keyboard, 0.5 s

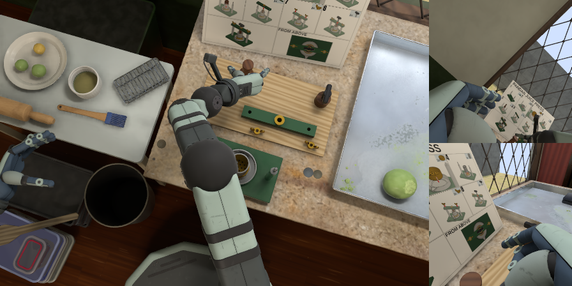R 90 946 406, 5 71 70, 100 -1 -6, 57, tips 12 -8 104, 12 86 105, 5 37 62, -8 34 55. L -316 744 138, 98 -5 19, 19 -12 -97, 81, tips 13 10 103, 18 -89 104, 3 -89 105, -11 -90 102. Base. Camera 1093, 0 98 22, 100 0 0

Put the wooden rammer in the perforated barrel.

R> d1 f15 w10 x21 thumb 0 7 1 index 0 -8 0
